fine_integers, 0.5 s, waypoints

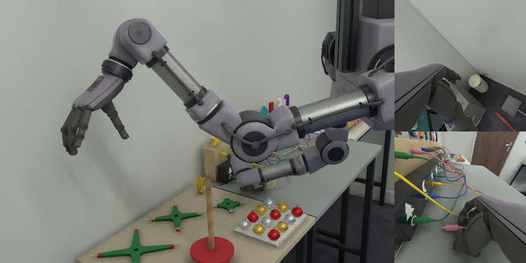R 310 -467 -2, 25 -39 -89, -86 -51 -2, 6, tips 16 32 108, 22 62 110, 5 44 74, -11 40 66, -27 38 59. L 694 237 497, -6 9 -99, -86 -51 1, 96, tips 15 12 123, 26 -105 124, 5 -106 125, -16 -106 122, -40 -102 103. Base. Camera 465 1080 806, 2 -94 -34, -100 0 -6
30970,-46698,-200,24769,-14279,6123,573,1595,3181,10774,2220,6157,10954,500,4351,7412,-1134,4036,6572,-2704,3758,5943,69394,23729,49698,-26890,15239,1455,9600,1503,1199,12309,2592,-10544,12443,500,-10620,12530,-1612,-10633,12168,-3972,-10203,10318,0,0,0

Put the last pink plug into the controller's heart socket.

30893,-46759,-717,24793,-14270,6011,56,1594,3531,10874,2128,5210,10956,500,4383,7470,-1154,4017,6545,-2663,3766,5951,69375,23731,49699,-26890,15238,1456,9600,1500,1195,12309,2592,-10541,12444,500,-10617,12530,-1612,-10633,12168,-3972,-10201,10319,9,-11,5
